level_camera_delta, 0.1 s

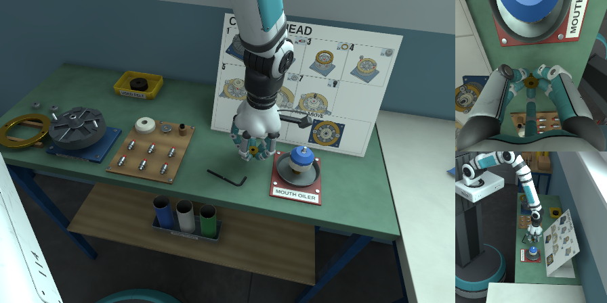R 79 492 442, 0 100 0, -94 0 -35, 23, tips 0 -18 147, 17 -6 147, 12 16 147, -12 17 147, -19 -6 147. Base. Camera 542, 2 75 66, 100 -3 0

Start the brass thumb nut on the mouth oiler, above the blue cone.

R506453498500496500485t500507496i490503495m493491494r506491495l510502495
